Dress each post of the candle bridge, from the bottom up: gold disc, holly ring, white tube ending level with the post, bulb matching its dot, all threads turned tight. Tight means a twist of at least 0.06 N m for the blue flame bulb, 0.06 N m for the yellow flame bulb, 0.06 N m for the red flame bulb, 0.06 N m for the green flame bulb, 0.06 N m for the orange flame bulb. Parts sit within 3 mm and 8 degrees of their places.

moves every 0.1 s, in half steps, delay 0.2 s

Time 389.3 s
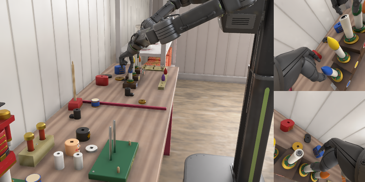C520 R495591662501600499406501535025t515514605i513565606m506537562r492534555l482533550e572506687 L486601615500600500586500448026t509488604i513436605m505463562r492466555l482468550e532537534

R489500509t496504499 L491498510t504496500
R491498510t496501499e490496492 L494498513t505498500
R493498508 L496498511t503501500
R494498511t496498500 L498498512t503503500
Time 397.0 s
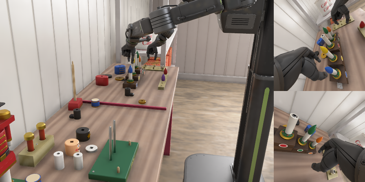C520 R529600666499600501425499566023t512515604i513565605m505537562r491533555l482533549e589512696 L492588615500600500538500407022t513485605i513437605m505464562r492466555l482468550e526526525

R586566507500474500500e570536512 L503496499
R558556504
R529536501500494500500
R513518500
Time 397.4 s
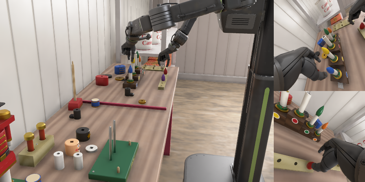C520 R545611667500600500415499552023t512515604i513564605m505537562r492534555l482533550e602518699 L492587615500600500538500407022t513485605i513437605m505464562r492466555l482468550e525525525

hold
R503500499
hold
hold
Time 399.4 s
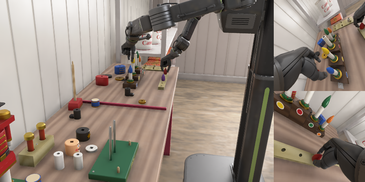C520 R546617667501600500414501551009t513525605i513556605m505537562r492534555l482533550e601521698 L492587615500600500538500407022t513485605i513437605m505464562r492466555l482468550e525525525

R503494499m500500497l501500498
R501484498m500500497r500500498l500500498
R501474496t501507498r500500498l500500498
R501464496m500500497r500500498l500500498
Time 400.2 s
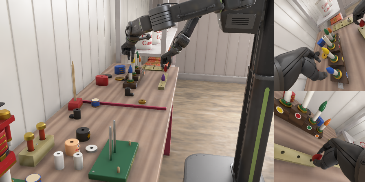C520 R546612667501600500414501552007t513526604i513554605m505537556r492533550l482533545e603519699 L492587615500600500538500407022t513485605i513437605m505464562r492466555l482468550e525525525

hold
Rm500500499r499501499l500501499
hold
R493490496502498501500
R478478489502496501500
R454458479500490500500
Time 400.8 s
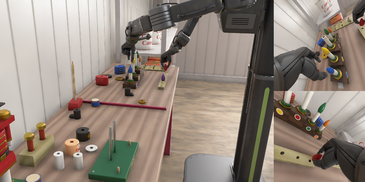C520 R546611667501600500414501551007t513526604i513554605m505537554r491535548l482535544e604518699 L492587615500600500538500407022t513485605i513437605m505464562r492466555l482468550e525525525

R430440469500486500500e461478496
R414424462500482500500e450474492
R403416456500478500500e442468490
R399412455499476502500e441466487
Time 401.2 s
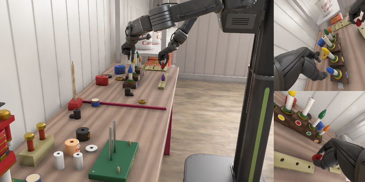C520 R539604664501600500412501547007t513526604i513554605m505537554r491535548l482535544e599516699 L492587615500600500538500407022t513485605i513437605m505464562r492466555l482468550e525525525

R399410455499474502500
R399408455501476503500
R398408457502476501500
R399412455502478501500
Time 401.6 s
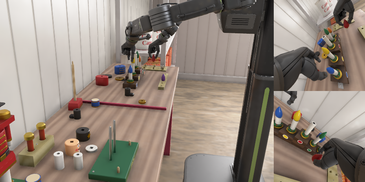C520 R522590657500600500406500534007t513526604i513554605m505537554r491535548l482535544e590510696 L492587615500600500538500407022t513485605i513437605m505464562r492466555l482468550e525525525

R401420455500478500500e431458467
R414440460499482502500
R434470470
R460492481
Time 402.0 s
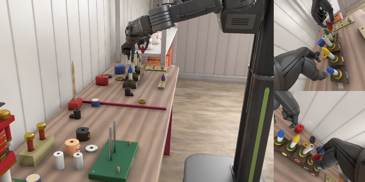C520 R507578650500600501403500524007t513526604i513554605m505537554r491535548l482535544e582505693 L492587615500600500538500407022t513485605i513437605m505464562r492466555l482468550e525525525

hold
R495502496
R501500498
hold
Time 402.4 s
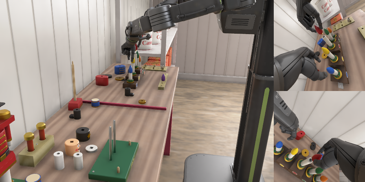C520 R498574646500600501402500519007t513526604i513554605m505537554r491535548l482535544e575503689 L492587615500600500538500407022t513485605i513437605m505464562r492466555l482468550e525525525

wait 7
R503498497
hold
hold
hold
R501506498
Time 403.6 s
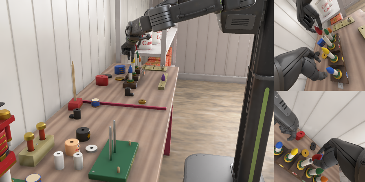C520 R498575646500600501402500519007t513526604i513554605m505537554r491535548l482535544e575503689 L492587615500600500538500407022t513485605i513437605m505464562r492466555l482468550e525525525

R500514500499500497500
R500518500
R500516500
R501514498
R503510499
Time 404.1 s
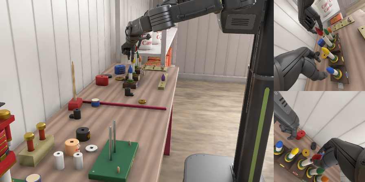C520 R498577647501600500402501519007t513526604i513554605m505537554r491535548l482535544e575505688 L492587615500600500538500407022t513485605i513437605m505464562r492466555l482468550e525525525

R503508497
R503506497500506500500
R501504496500540500500
R503502499500580500500e457516465
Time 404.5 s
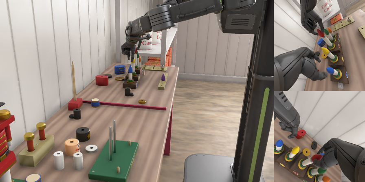C520 R498579646501600500402501519007t513526604i513554605m505537554r491535548l482535544e574506688 L492587615500600500538500407022t513485605i513437605m505464562r492466555l482468550e525525525

R503502499502612501500t499506499i501492498e431500442
R503502499502624501500e412470421
R503500499504622501500e408448407 Le501504503
R503498499504612501500e416438401
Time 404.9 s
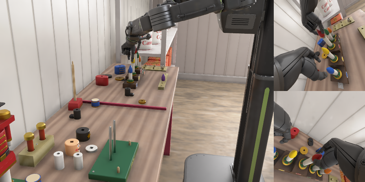C520 R498579646501600499414501550007t513526604i513555605m505537554r491535548l482535544e569507684 L492587614500600500538500407022t513485605i513437605m505464562r492466555l482468550e525525525

R503494499504590501500e434444411
R504492501502568501500e452456428
R504492501502540501500 L503496499
hold
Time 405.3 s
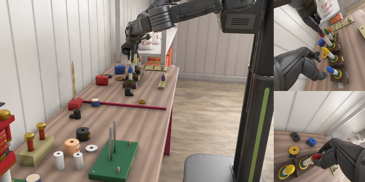C520 R498579646500600500465500594007t512526604i513555605m505537554r491535548l482535544e555496667 L491587614500600500538500407022t513485605i513437605m505464562r492466555l482468550e525525525

hold
hold
hold
R502496501t500504499i501497499
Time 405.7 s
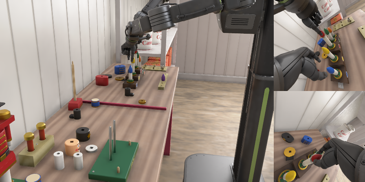C520 R498579647500600500477500597007t512526605i513554605m505537554r491535548l482535544e553494665 L491587614500600500538500407022t513485605i513437605m505464562r492466555l482468550e525525525

R501498504501498498500t499500500i500501500e496494492
R497500510501488498500t500499500e501490498
R489502513500476500500t500499500i500502500
R482504517500464500500t500499499i500503500
R477506518500458500500t500500499i500503500
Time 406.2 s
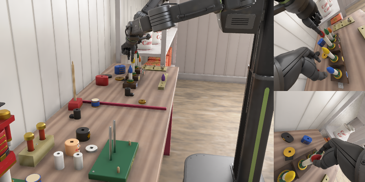C520 R498579647501600500474500597011t512522605i513555605m505537554r491535548l482535544e553493664 L492587614500600500538500407022t513485605i513437605m505464562r492466555l482468550e526525525

R475504519500454500500t501495499i500509500m500500503r500500502l500499502
R473504519500452500500t501497499m500500505l500498503
R477502518500450500500m500499506r500499505l501498503e522516535
R483502520500450500500m500500505l501499503e528526543
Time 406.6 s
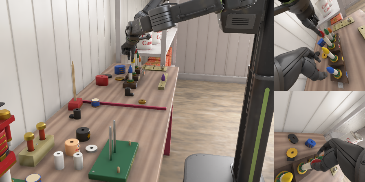C520 R494579649501600500456500590022t513513605i513559605m505537554r491535549l482534544e555493667 L492587614500600500538500407022t513485605i513437605m505464562r492466555l482468550e526525525

R494500517499450502500t497504499r500499504e535528549
R503500516499450502500t494504499i499500500m500500502r500500502e538528550
R511500510499450502500t491504499r500500502l500500501e541526549
R518500502500450500500t490500500m500500501l500500501e543526548
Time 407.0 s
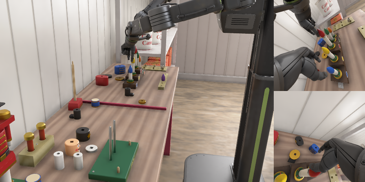C520 R490580652501600500433501574027t519511604i513565605m505537561r491534554l482532548e559495673 L491587614500600500538500407022t513485605i513437605m505464562r492466555l482468550e526525525

R525502495500450500500t488497500l500500501
R528502484499448502500t488492501
R523500474499448502500t493490501
R515498467499450502500t500495501
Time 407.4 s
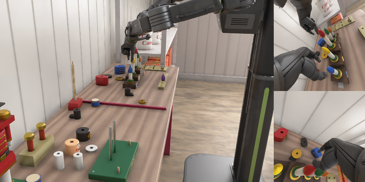C520 R491580653501600500416501554016t512522603i512565605m505536562r491534555l482532549e565499681 L491587614500600500538500407022t513485605i513437605m505464562r492466555l482468550e525525524

R503500465500458500500t504498501
R497500470500466500500t506500500
R489500475500478500500t505501500
R485498481t506503500e482494484
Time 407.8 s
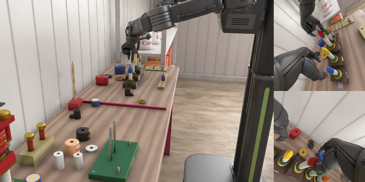C520 R495580649501600500404500528026t507513604i512565605m505537562r491534555l482533550e569499684 L492587614500600500538500407022t513485605i513437605m505464562r492466555l482468550e526525525

R479500487t505506500
R476498496t504508500
R475500505t501509500
R479500512
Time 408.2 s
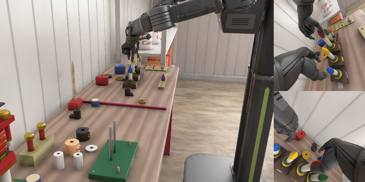C520 R492580645501600500402501518029t515510605i512565605m505537562r491534555l482533550e566498681 L492587614500600500538500407022t513485605i513437605m505464562r492466555l482468550e526525525

R488500519
R495498522t496502499e506510506
R506500521e513514513
R515500519t495498500e521516519
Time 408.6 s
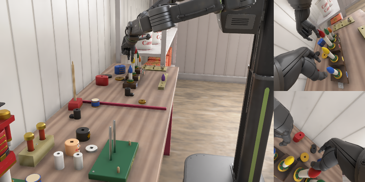C520 R488580647501600500402501519020t517518604i512565605m505537562r491534555l482533550e566499681 L491587614500600500538500407022t513485605i513437605m505464562r492466555l482468550e525525525

R523500514t495495500
R529500509t495493501
R530500497t497491501
R528500490t500492501
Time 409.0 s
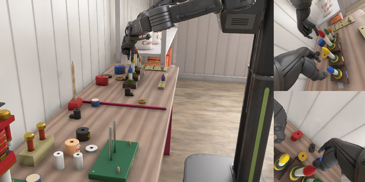C520 R489580650501600500402501519017t513521604i512565605m505537562r491534555l482533550e568500683 L491587614500600500538500407022t513485605i513437605m505464562r492466555l482468550e525525525

R521500481t501493500
R516500478t502495500
R505500477t504497500
R499500477t504500500
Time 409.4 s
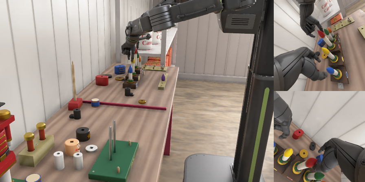C520 R494580649500600500402500519026t509512604i512565605m505537562r491534555l482533550e571501685 L492587615500600500538500407022t513485605i513437605m505464562r492466555l482468550e525525525

R490498480t504502500
R484498484t503503500
R478498491t503505500
R475500498
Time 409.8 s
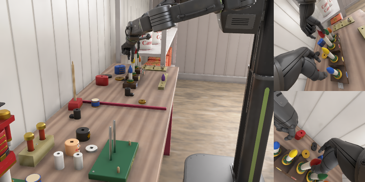C520 R493580646501600500402501519029t512509604i512565605m505537562r491534555l482533550e569501684 L492587614500600500538500407022t513485605i513437605m505464562r492466555l482468550e525525525

R477500507t500507500
R481500513t498507500
Rt496506500
hold
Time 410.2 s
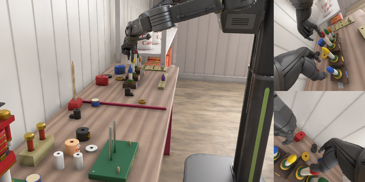C520 R490581645501600500402501519027t517512604i512565605m505537562r491534555l482533550e567502682 L492587614500600500538500407022t513485605i513437605m505464562r492466555l482468550e526525525

Rt494501500
hold
Rt495498500
Rt496497500
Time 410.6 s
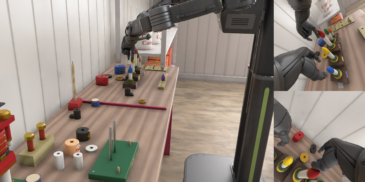C520 R488580647501600500402501519020t514518604i512565605m505537562r491534555l482533550e566502682 L492587614500600500538500407022t513485605i513437605m505464562r492466555l482468550e525525525

Rt496496500
Rt496495500
R504500501t496494500
R503500505
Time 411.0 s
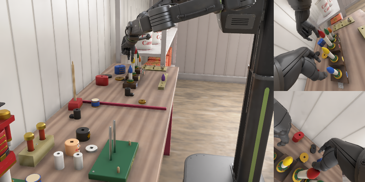C520 R488581647501600500402501519020t513518605i512565605m505537562r491534555l482533550e566502682 L491587614500600500538500407022t513485605i513437605m505464562r492466555l482468550e525525525

R501500509t496493500
R504500514
R506500514t496493500
R510500514
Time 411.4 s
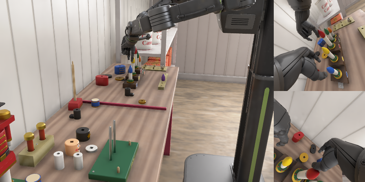C520 R488581647501600501402501519022t513517605i512565605m505537562r491534555l482533550e566502682 L491587614500600500538500407022t513485605i513437605m505464562r492466555l482468550e525525524

R515500513t497492499
R517500507t499493499e505496504
R518500504t501494499
R516498501t503496500
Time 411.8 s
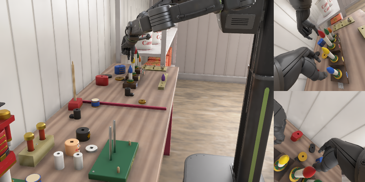C520 R489581650501600500402501519025t508513604i512565605m505537562r491534555l482533550e568502683 L492587615500600500538500407022t513485605i513437605m505464562r492466555l482468550e525525525

R517498499t504498500
R516498497t504499501
R516498495t504500501
R517498493t504501501
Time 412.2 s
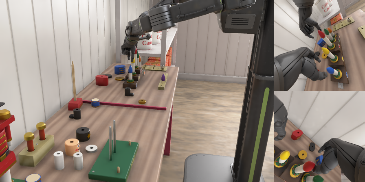C520 R491581651501600500402500519028t510510604i512565605m505537562r491534555l482533550e570501685 L492587615500600500538500407022t513485605i513437605m505464562r492466555l482468550e525525525

R516498490t505502501
R514498488
R511498485t504502500
R507498483t504503500
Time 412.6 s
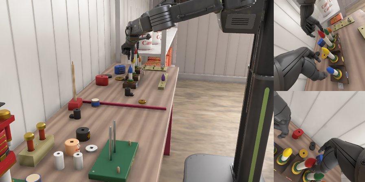C520 R494581650501600500402500519027t511511605i512565605m505537562r491534555l482533550e571501686 L492587615500600500538500407022t513485605i513437605m505464562r492466555l482468550e526525525

R506500483t504504500
R502500482
R499500483t503505500
R495498484t502505500
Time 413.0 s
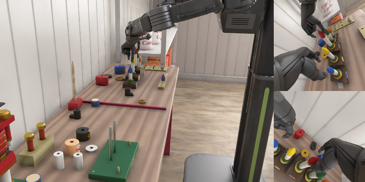C520 R495581648501600500402501519027t513511605i512565605m505537562r491534555l482533550e570501685 L492587614500600500538500407022t513485605i513437605m505464562r492466555l482468550e526525525

R492498487t501506499
R490498491
R488498492t499506499
R487498494
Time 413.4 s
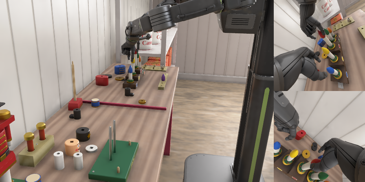C520 R494581646501600500402501519026t515512605i512565605m505537562r491534555l482533550e569502684 L492587614500600500538500407022t513485605i513437605m505464562r492466555l482468550e526525525

R485500495t498507499
R485500499
R487500502t496505499
R488498505t496503500
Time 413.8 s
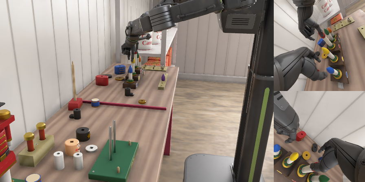C520 R491581645501600500402501519023t516515604i512565605m505537562r491534555l482533550e567502682 L492587614500600500538500407022t513485605i513437605m505464562r492466555l482468550e526525525

R489498507t495501500
R491498510
R492498512t496497500
R496498513t496496501
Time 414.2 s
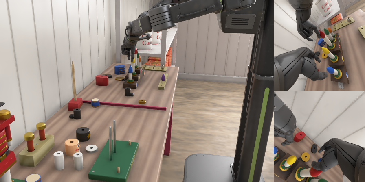C520 R489581645501600500402501519019t514519604i512565605m505537562r491534555l482533550e566502682 L492587614500600500538500407022t513485605i513437605m505464562r492466555l482468550e525525525

R498498514t496495501e497498501
R502500513e499498502
R504500514t496495500e501496498
Rt498495500
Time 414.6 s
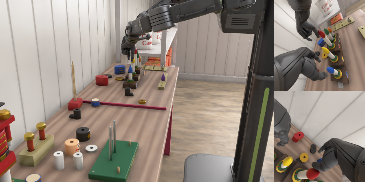C520 R488581647501600500402501519021t513517605i512565605m505537562r491534555l482533550e566502682 L491587614500600500538500407022t513485605i513437605m505464562r492466555l482468550e526525525

Rt499495500
Rt500495500
Rt501495500
R505498497
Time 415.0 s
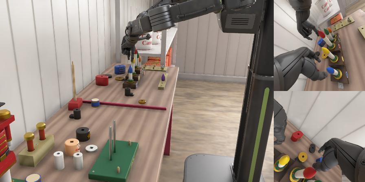C520 R488581649501600500402501519022t510516605i512565605m505537562r491534555l482533550e567501682 L492587615500600500538500407022t513485605i513437605m505464562r492466555l482468550e525525525

Rt502494499
R501498498
R488494505t502493500
R484490512t502493500
R497484522t502495500
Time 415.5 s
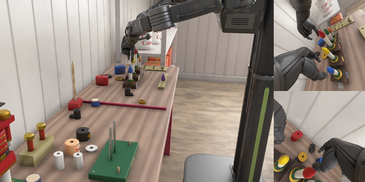C520 R487581650501600500402501519024t511514604i512565605m505537562r491534555l482533550e567501682 L491587615500600500538500407022t513485605i513437605m505464562r492466555l482468550e526525525

R519484527t501502500
R541488524t500504500
R553494511
R555496493
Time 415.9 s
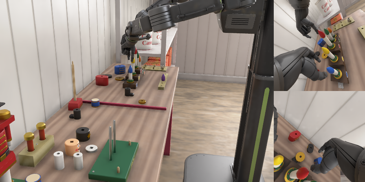C520 R488579654501600500402500519027t513511604i512565605m505537562r491534555l482533550e569500684 L491587614500600500538500407022t513485605i513437605m505464562r492466555l482468550e526525525

R550498474
R537500457e500500500
R527502450e490500492
R515500461e485500489
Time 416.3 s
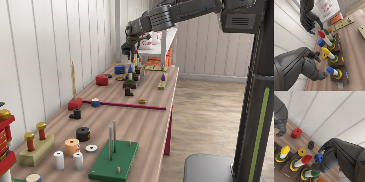C520 R496578651500600500402500519025t513513604i512565605m505537562r491534555l482533550e574500688 L492587614500600500538500407022t513485605i513437605m505464562r492466555l482468550e526525525

Re490502492
hold
hold
hold
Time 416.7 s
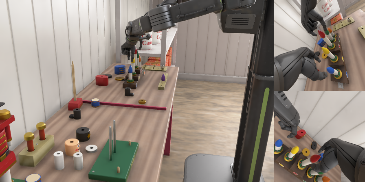C520 R498579647501600500402500519025t513513604i512565605m505537562r491534555l482533550e572500687 L492587614500600500538500407022t513485605i513437605m505464562r492466555l482468550e526525525

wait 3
R501506498499500502500t500505500i500496500
R501512498
R503512497i500496500
Rt500503500i500496500
